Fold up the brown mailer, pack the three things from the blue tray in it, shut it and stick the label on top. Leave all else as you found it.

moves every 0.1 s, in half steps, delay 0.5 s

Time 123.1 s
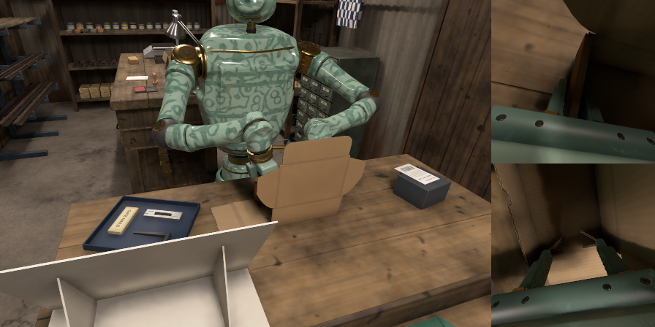C529 R520631436522597504533496406071e443594462 L569643450517585450406500467022e615585523

hold
hold
hold
hold
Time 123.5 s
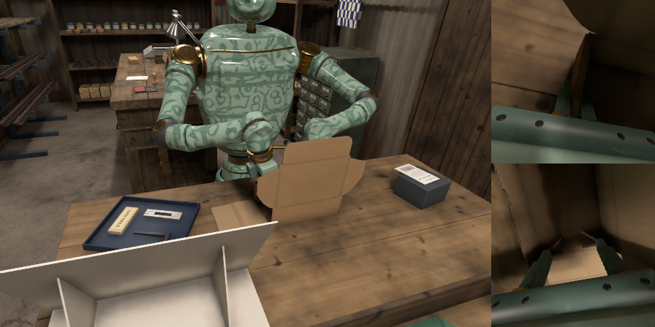C529 R520631436522597504533496406071e443594462 L569643450517585450405500467009e615585523

L501510497497500499500
L499518494492500497500
L500524491488500497500
L501526488485500496500
L501528488487500495500
L502530490488498497500
hold
L500530491490500498500
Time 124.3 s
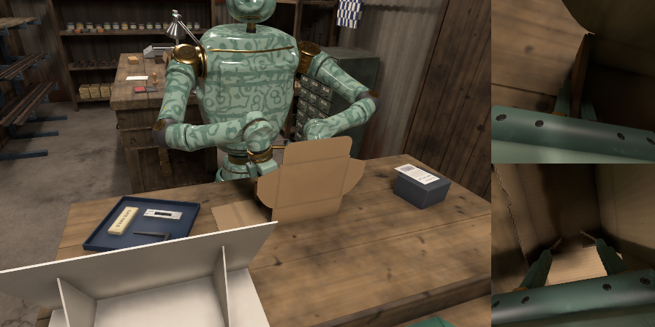C529 R520631436522597503533495406071e443594462 L570643449518582447405500468009e615586523

hold
hold
L500532491492500497505
hold
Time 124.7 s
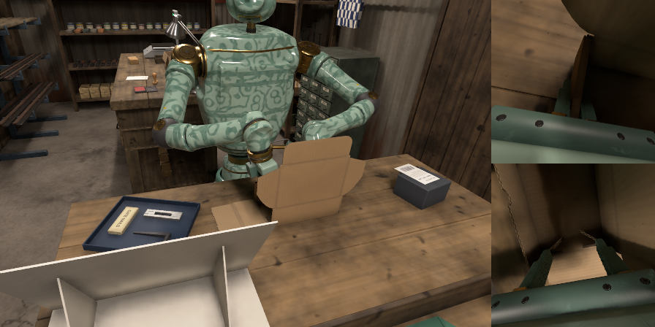C529 R520631436522597503534495406071e443594462 L570643449519579442405500468009e614587524

hold
L502532490
hold
hold
L503534492
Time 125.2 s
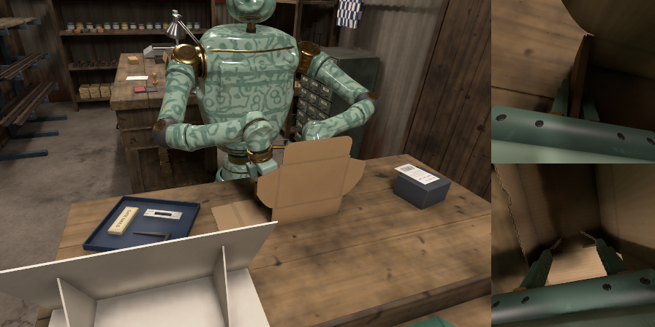C529 R520631436522597503533495406071e443594462 L570643449519579442405500468014e615587524

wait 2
L503518492e495508498
L503504492491498495497e497502499
L502502490
L501506493494498496497
L501510493
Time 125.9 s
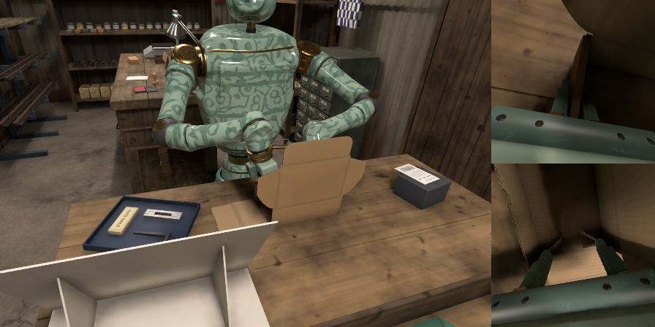C529 R520631436522597503533495406071e443594462 L569643449518579442405499469014e615587525

hold
hold
hold
hold
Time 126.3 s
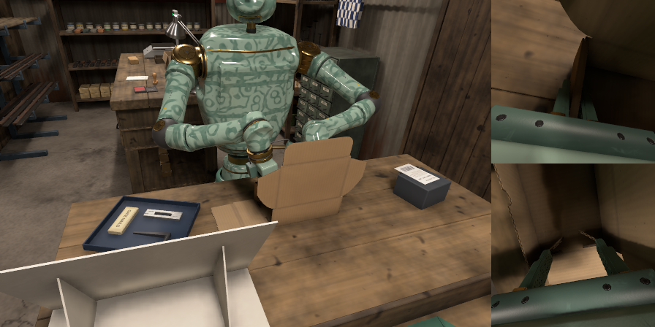C529 R520631436522597503533495406071e443594462 L570642448520578440405500468009e615587524

R500522500496500502503 L500504496500500500505
R500520500 L498498496503500501500
R498520501 L499496498503498501500
hold
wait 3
